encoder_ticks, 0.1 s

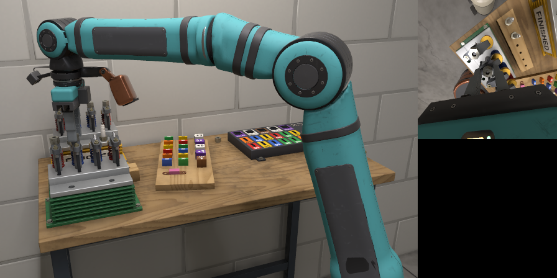R joints -36 12 79 0 88 154, 643 430 193, -1 0 -100, 88 -47 -1, 28. Base. Camera -335 613 531, 82 -46 -35, -49 -87 0
1634,2189,2950,2050,3053,3805,28,0,0,2048

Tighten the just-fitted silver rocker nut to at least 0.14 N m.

1635,2189,2950,2053,3053,3390,28,0,0,2048
